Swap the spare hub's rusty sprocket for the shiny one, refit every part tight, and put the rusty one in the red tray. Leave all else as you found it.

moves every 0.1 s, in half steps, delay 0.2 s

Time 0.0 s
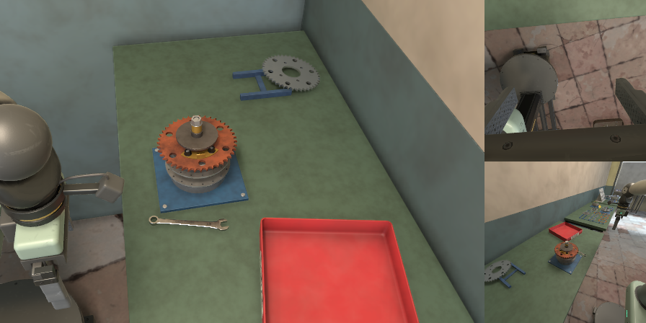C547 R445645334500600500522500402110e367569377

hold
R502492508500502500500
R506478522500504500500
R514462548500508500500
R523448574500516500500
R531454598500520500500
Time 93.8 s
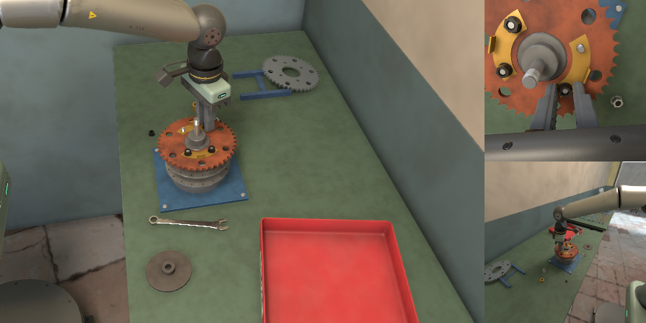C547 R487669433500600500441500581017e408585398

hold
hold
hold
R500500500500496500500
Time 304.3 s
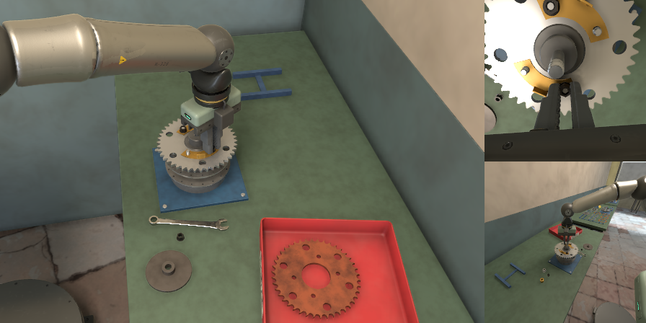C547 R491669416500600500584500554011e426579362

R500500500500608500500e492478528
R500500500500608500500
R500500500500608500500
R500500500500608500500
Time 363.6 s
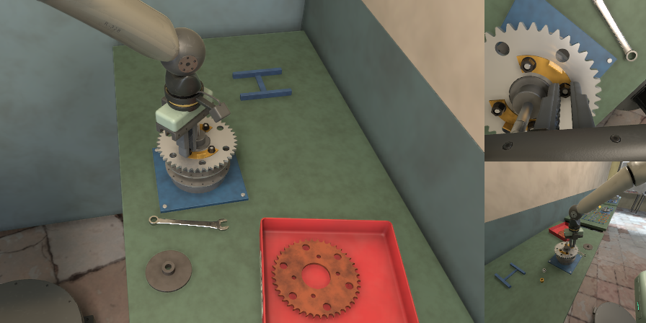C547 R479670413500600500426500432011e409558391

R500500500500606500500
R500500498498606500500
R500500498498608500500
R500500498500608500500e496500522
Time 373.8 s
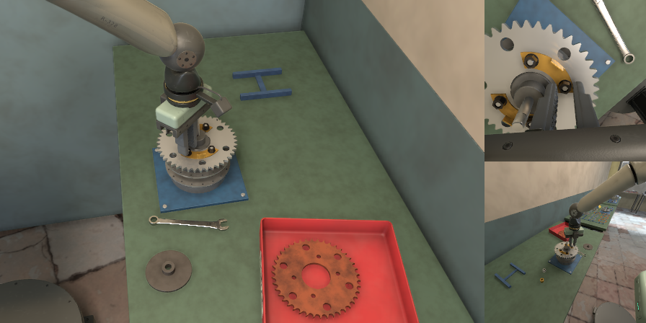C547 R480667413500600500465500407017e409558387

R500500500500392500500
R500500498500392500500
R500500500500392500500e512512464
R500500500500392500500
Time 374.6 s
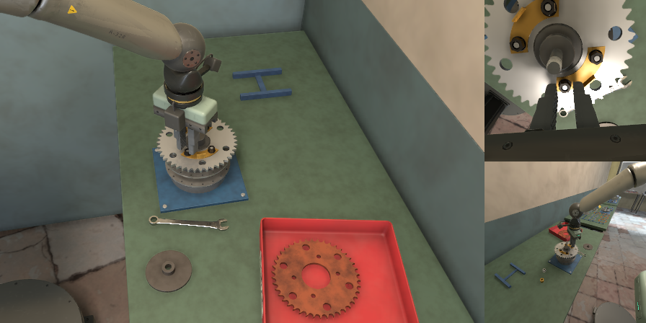C547 R480667413500600500596500472017e413562374

R500500500500392500500
R500502500500392500500
R500500502500392498500
R500504500500408500500
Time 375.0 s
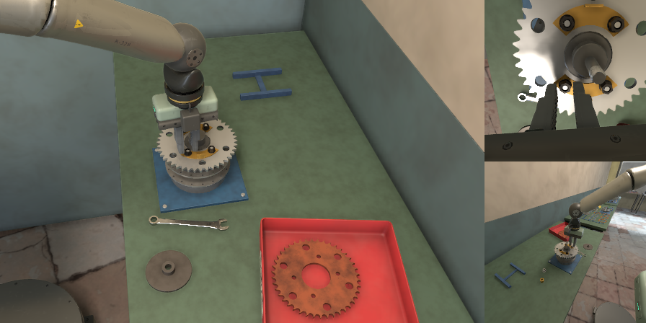C547 R480667413500600500586500551017e415567366

R500514500500436500500e514524474
R500516500500464500500
R500508498500486500500
hold
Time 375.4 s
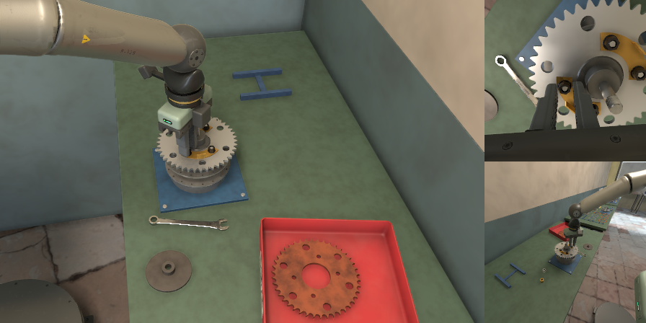C547 R480669413500600500542500591017e418571360

R500500500
R500500500500500500483
hold
R500500500
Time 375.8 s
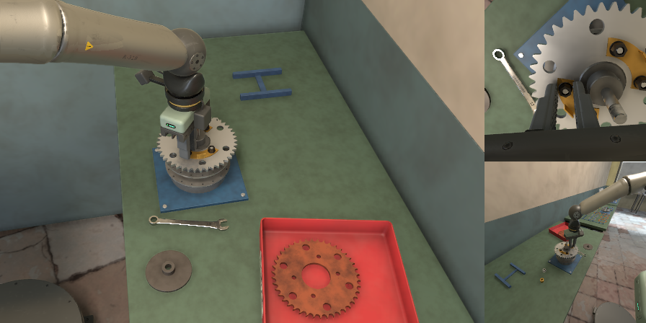C547 R480670413500600500539500592016e418571360

hold
R500500500500510500500
R500500500500526500500
R500500500500552500500
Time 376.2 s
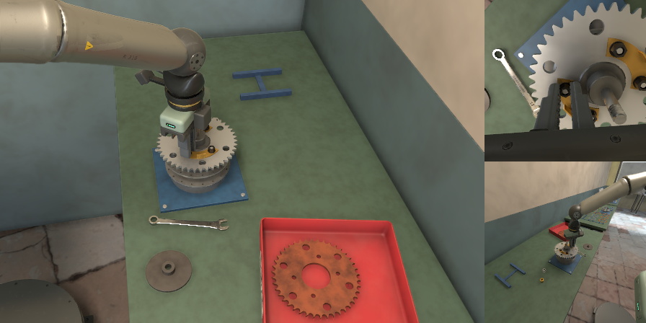C547 R480670413500600500541500591011e418571361

R500500500500582500500
R500500500500598500500
R500500500500602500500
R500500500500604500500e490482532
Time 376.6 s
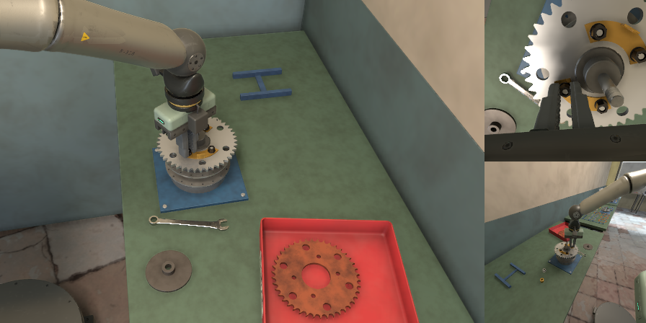C547 R480670413500600500583500556011e416567366

R500500500500604500500
R500500500500604500500
R500500500498604500500
R500500500498604500500
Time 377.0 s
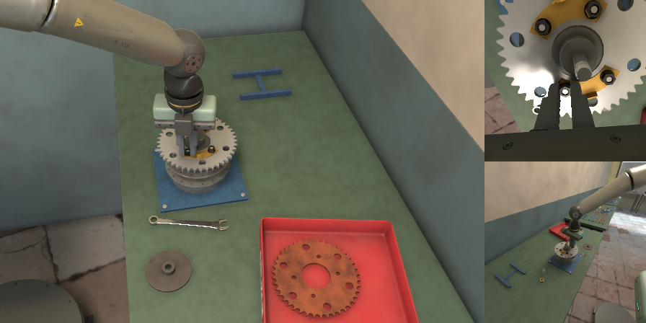C547 R479670413500600501598500480011e414563374

R502500500500604500500
R502500500500604500500e494492526
R502500500500604500500
R502500500500604500500
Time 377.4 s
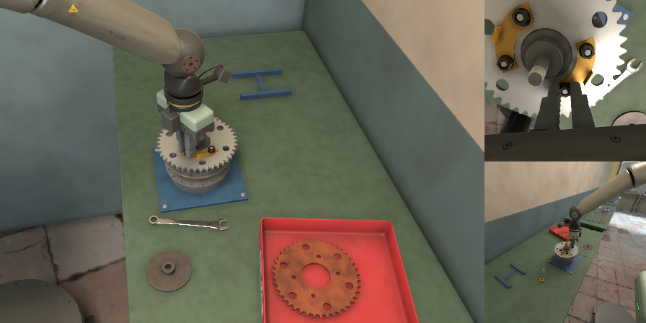C547 R479670413500600500555500416011e412560381

R502500500500604500500
R502500500500604500500
R502500500500604500500
R502500500500604500500
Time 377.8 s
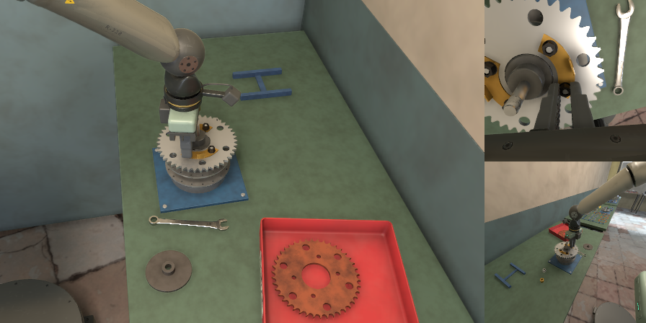C547 R479670413500600500479500402011e410559388

R502500498500604500500
R502500498500604500500e496498522
R502500498500606500500
R502500498500594500500
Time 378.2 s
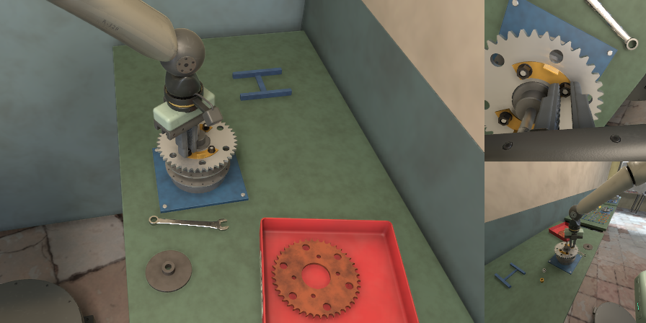C547 R479670413500600500416500445011e409558394

R500500498498570500500
R500500500500542500500
R500500502500518500500
hold
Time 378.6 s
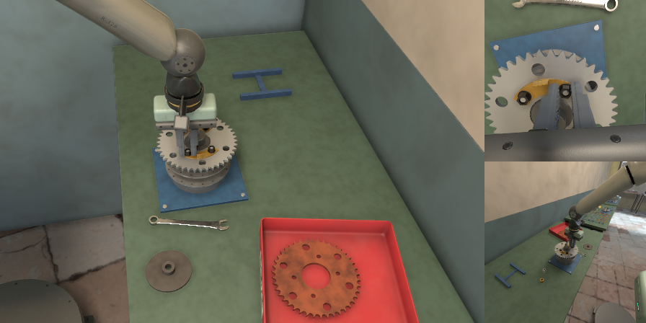C547 R480670413500600500400500494013e408558398

hold
R500500500500502500510
R500500500500502500504
hold
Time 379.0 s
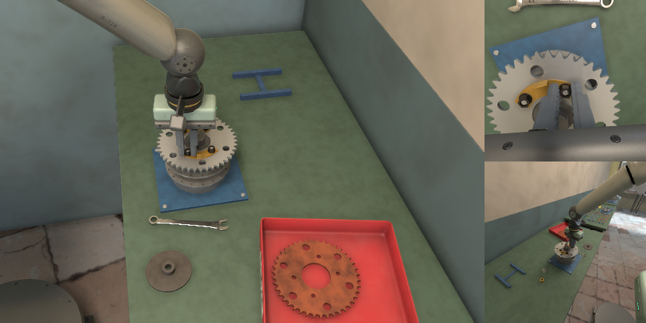C547 R480670413500600500400500496022e408558398

R500500500
R500498500
R500490500
R500478500
R500472494500498500500
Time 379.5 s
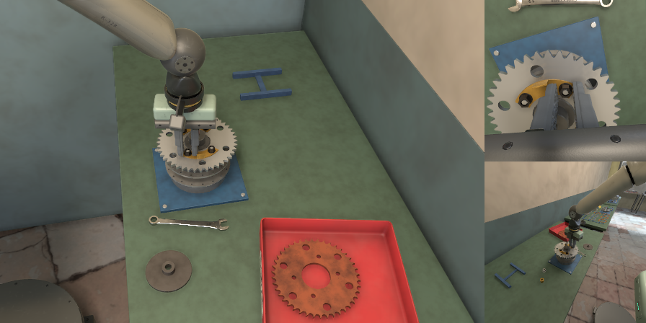C547 R480669413500600500400500496017e408557398

R500470486500494500500
R498480468500486500500
R493494448500480500522
R491504424500472500500
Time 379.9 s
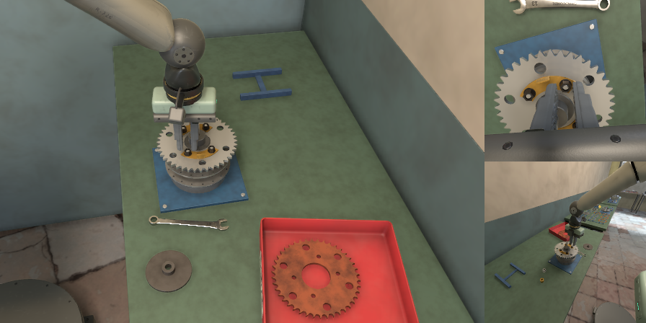C547 R479664411500600500400500493017e405555396

R489510408500464500500
R489526400500460500500
R491546398500460500500
R491564398500460500500e525520442
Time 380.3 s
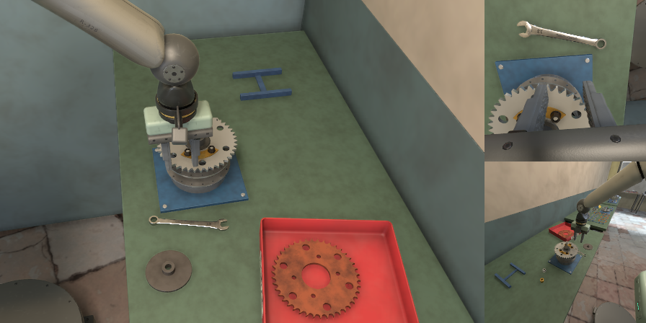C547 R477665394500600500405500470039e404554388

R489576400500460500500e531526438
R489576412500466500500e533532444
R491570428500472500500e532532452
R493552450498480500500e524526464
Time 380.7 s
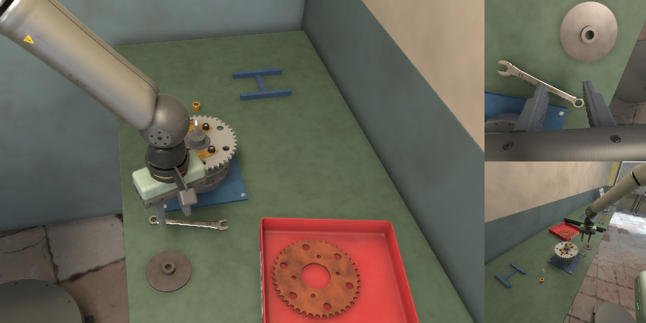C547 R475680371500600500418500443039e410560375

R498532468498486500500e514516478
R498514486
hold
R500500500
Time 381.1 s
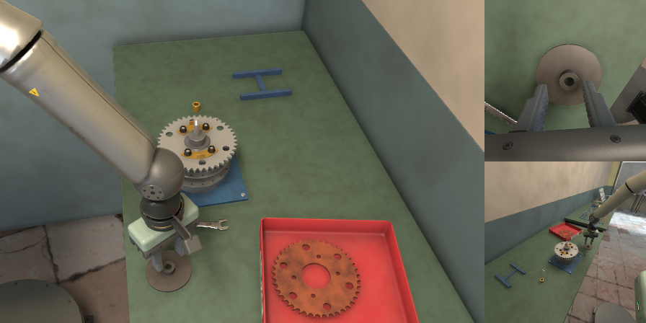C547 R474690362500600500427500432039e414564369

hold
hold
R500504500
R498510500
R498518500
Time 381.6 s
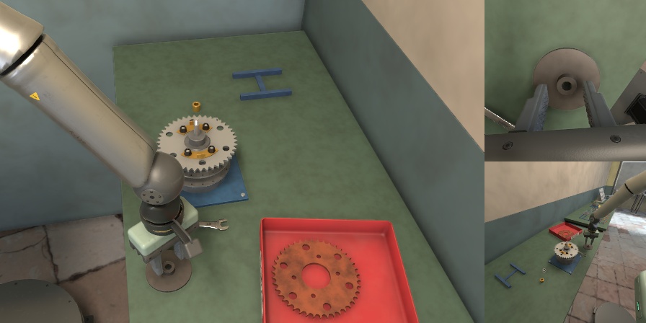C547 R474690362500600500426500432039e414564369

R498522500
R500520500
R500514500
R500506500
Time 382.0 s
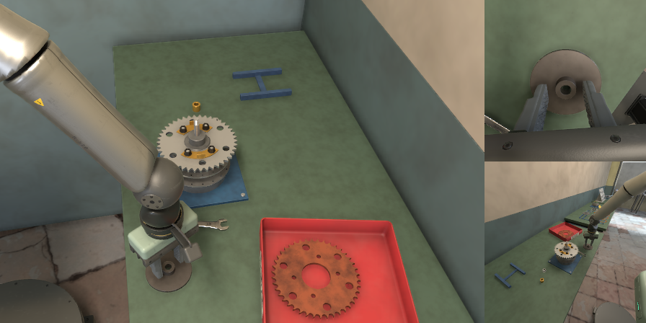C547 R474694362500600500426500432039e416566369

R500502500500500500462
hold
hold
hold
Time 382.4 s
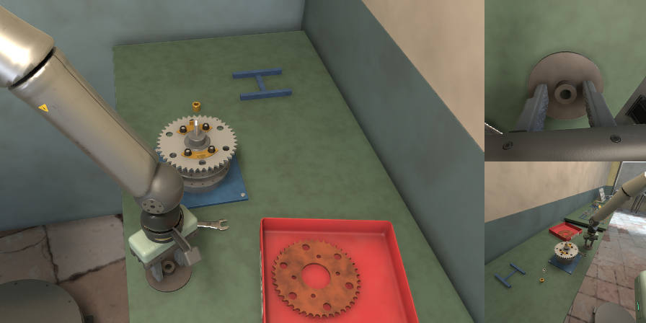C547 R474695362500600500426500432039e417567369

hold
hold
R500498500
R500490500
R500476502
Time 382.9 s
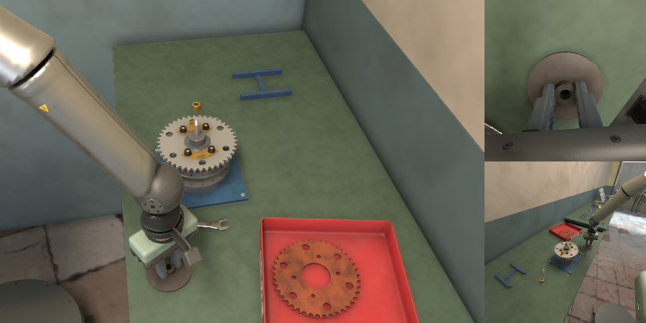C547 R474695362500600500426500432022e417567369

R500454506
R502436512500498500500
R506424530500494500500
R509420550500492500500
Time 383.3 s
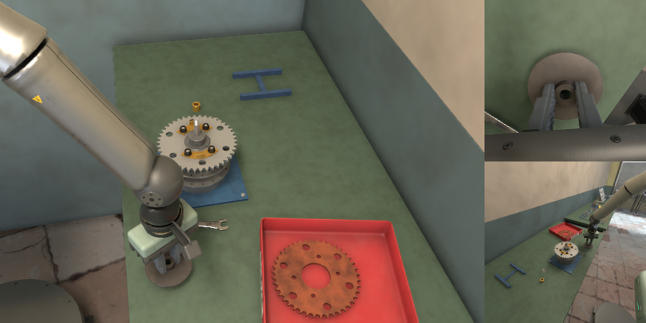C547 R474688362500600500427500432022e412562371

R511420574500490500500
R513420590500486500500
R517420598500484500500
R517422600500484502500
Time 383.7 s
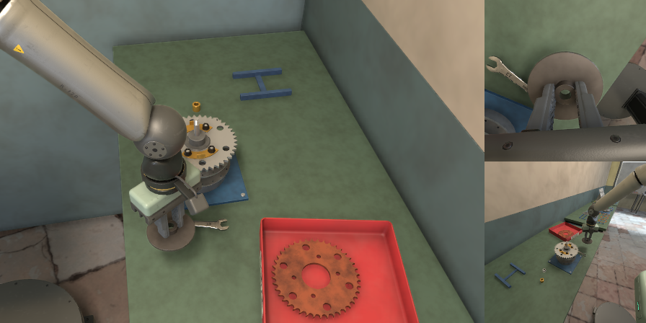C547 R476670375500600500432500427022e404555379

R515430600502484502500
R515442600502486500500
R515464600500486500500
R517484598500484500500e518512524
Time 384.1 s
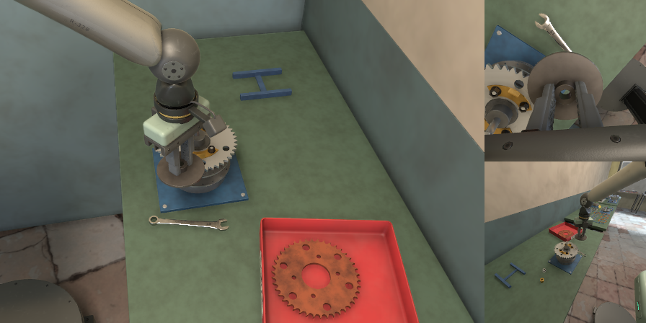C547 R479654397500600500441500419022e401552386

R515494588500486500500e522514520
R511498570500490500500
R507502550502492500500
R506504530
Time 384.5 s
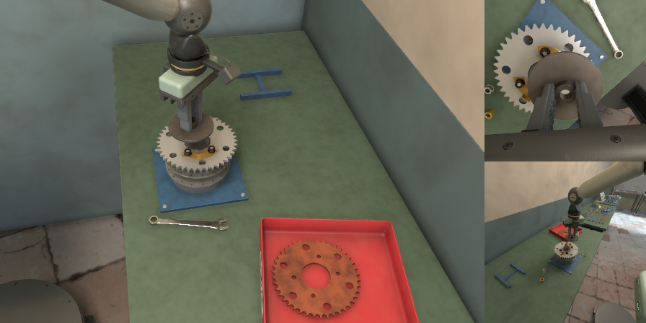C547 R483650417500600500450499414022e405555392

R502502514500498498500
hold
R500500498500500500500
hold
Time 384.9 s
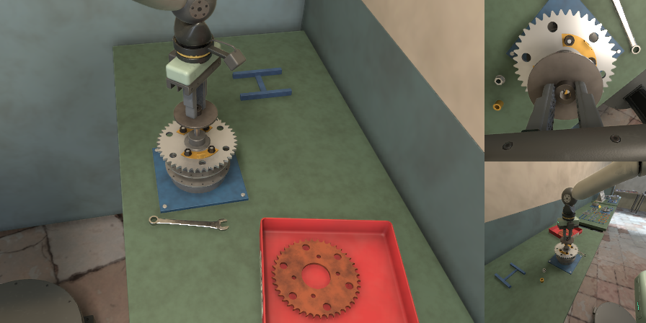C547 R483651423500600500452500412022e406556393

hold
R500504500
R502510500500498500500
R502522500
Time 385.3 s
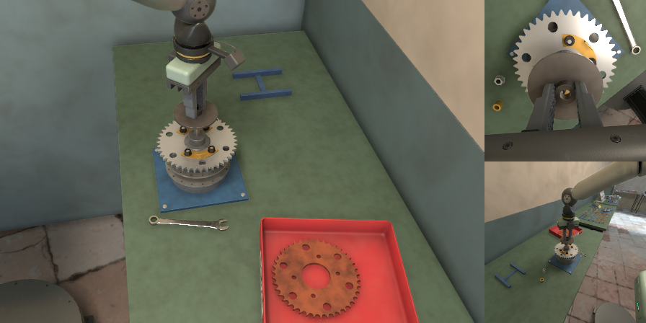C547 R483651423500600500452500412022e406556393

R500530500
R500536500
R500538500
R500538500
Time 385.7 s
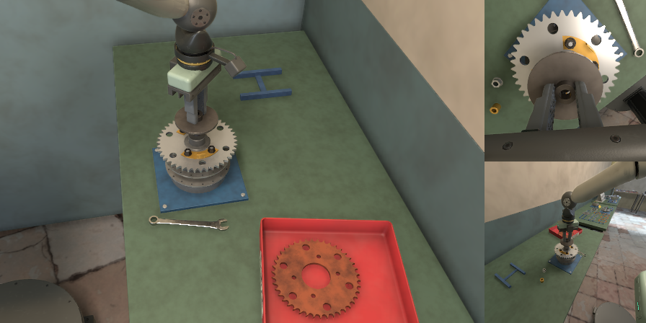C547 R484656423500600500453500412022e409558393

R500532500
R498524500
R498516500
R500506500
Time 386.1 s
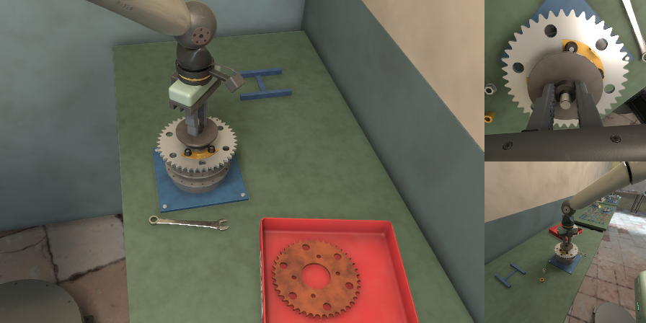C547 R484664423500600500453500412022e412560394

hold
hold
R500502500500500500516
hold
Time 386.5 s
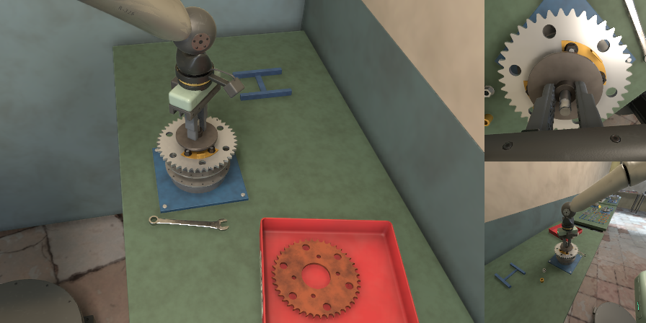C547 R484666423500600500453500412022e412560394

hold
hold
R500492500
R500480500
R500462500
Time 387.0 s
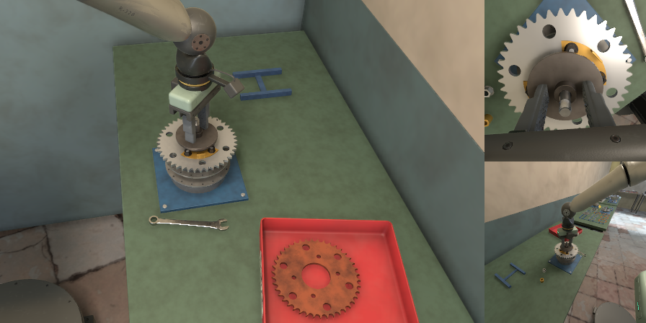C547 R484665423500600500453500412038e412560394

R500444500
R500444504
R498462514500496500500
R496482536500488500497
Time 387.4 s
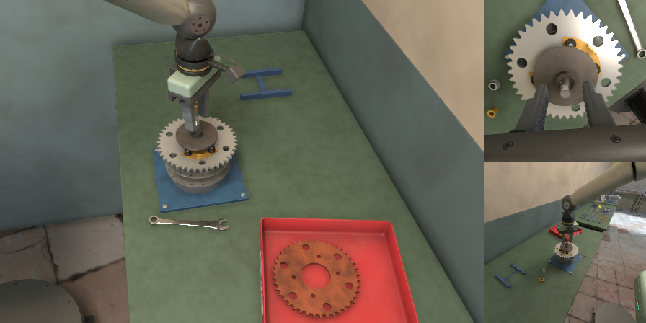C547 R484655423500600500453500412038e408557394

R495494560500482500500
R493512584500476500500
R491534600500470500500
R491556608500466500500e540538542
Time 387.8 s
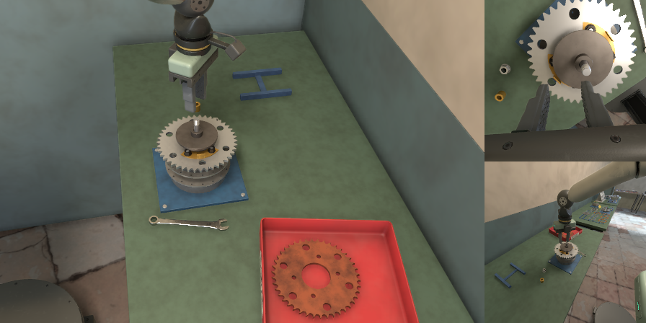C547 R482653436500600500465500406035e409558398

R489574610500466500500e548548546
R489586610500466500500
R489588608500468500500
R491586596500472500500
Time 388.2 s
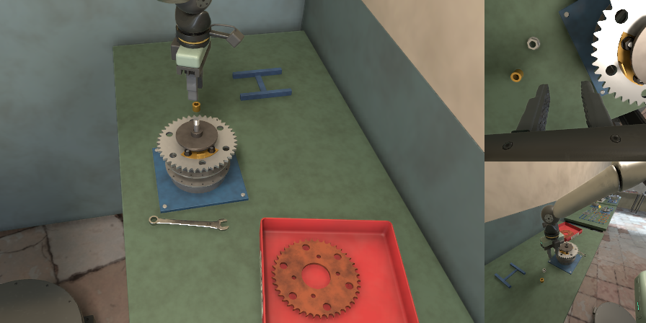C547 R480669460500600500490500401035e419568409

R493582578502476498500
R495568552502484498500
R498548528500490500500
R500526510500496500500
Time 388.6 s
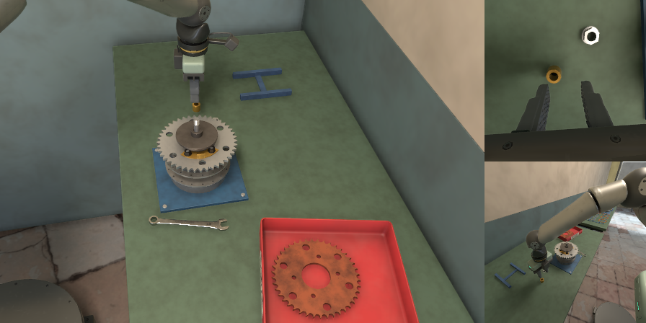C547 R478686477500600500508500400035e425581420

R500510502
hold
hold
hold
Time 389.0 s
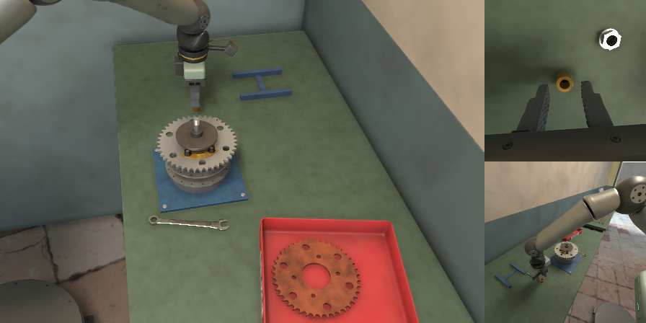C547 R478690478500600500510500400035e426583422

R502504502
R504512502
R502520500
R500526500
R500522500
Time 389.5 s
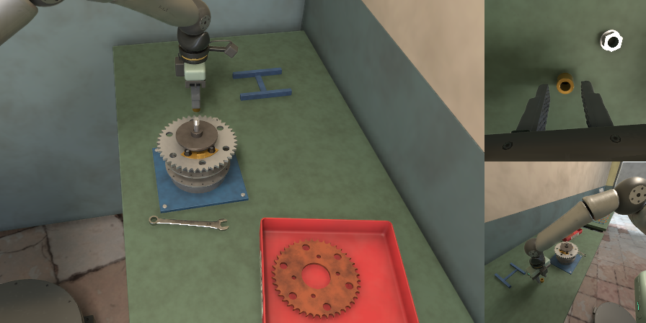C547 R479692478500600500510500400035e427585422

R500516500
hold
R500502500500500500465
hold
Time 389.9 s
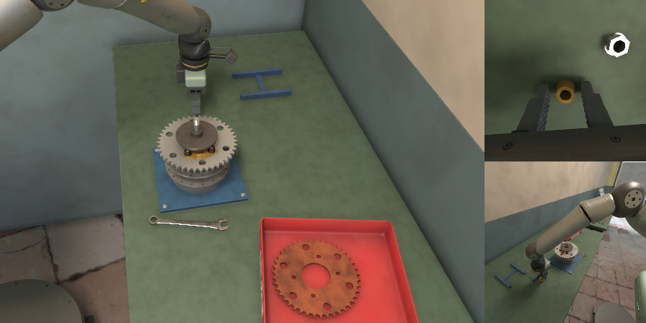C547 R479696478500600500510500400035e428587423

hold
hold
R500498500
R500488500
R500472498
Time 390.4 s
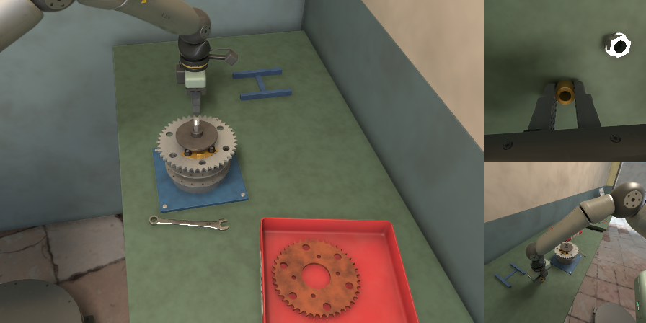C547 R479696478500600500510500400019e428587423

R500450494
R502432486500498500500
R504418466500494500500
R505414444500492500500e479448444
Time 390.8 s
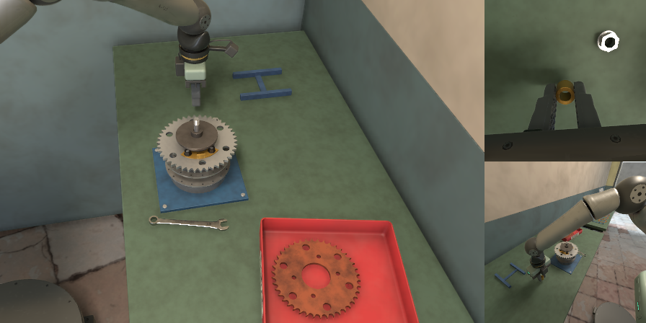C547 R479686477500600500510500401019e425581420

R507414420500490502500
R509416402500486502500
R509416394500484500500
R509420392500484500500
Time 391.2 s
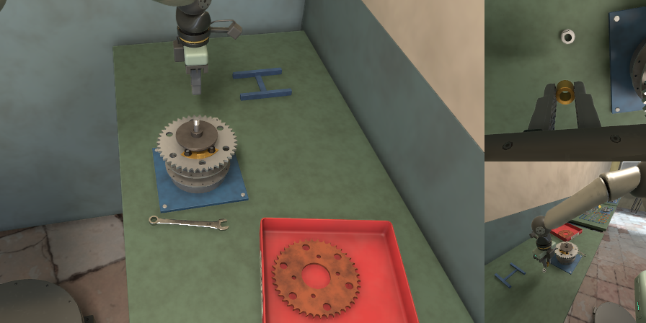C547 R481667460500600500518500402019e419569407

R509436394500486502500
R511454396498486502500
R509474406498486500500
R507492418500488500500
